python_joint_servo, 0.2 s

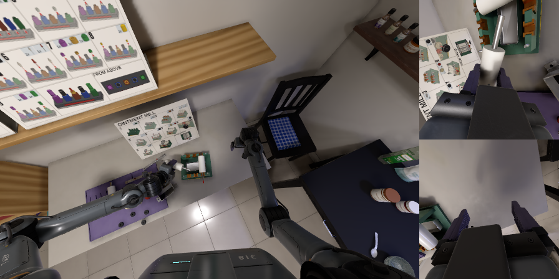R joints 6 -1 -5 86 0 -92 5, 468 -208 117, 0 0 -100, 0 -100 0, 94. L joints 25 60 -84 117 6 -44 -26, 377 191 153, 57 -22 -79, -74 29 -61, 39. Torso joints 632. Base. Camera 216 -3 939, 36 -2 -93, -6 -100 0
right.servo_j([0.109, -0.010, -0.088, 1.503, -0.005, -1.613, 0.093])
right.gripper.move(0.094)
left.servo_j([0.439, 1.041, -1.464, 2.045, 0.105, -0.772, -0.448])
left.gripper.move(0.039)
torso.move(0.632)
base.move(0.000, 0.000, 0.000)

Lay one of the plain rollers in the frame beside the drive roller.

left.servo_j([0.511, 1.034, -1.472, 1.996, -0.040, -0.544, -0.582])
left.gripper.move(0.000)
